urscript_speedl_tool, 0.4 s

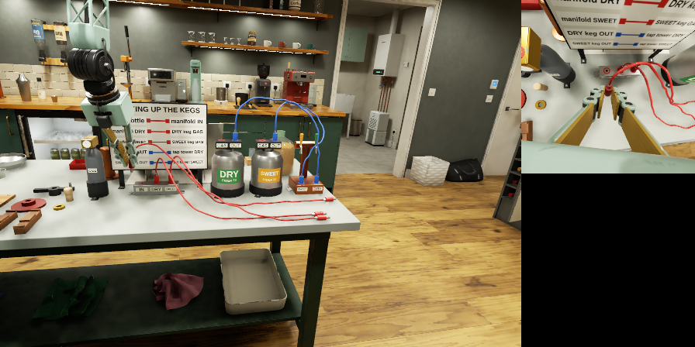R -447 321 1013, 6 92 40, 100 -6 -1, 17. Camera 497, 2 33 94, 100 -5 0

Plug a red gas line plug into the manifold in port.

speedl(in_tool([0.091, 0.006, 0.135, 0.22, 0.59, -0.24]), a=5)
rq_move(255)
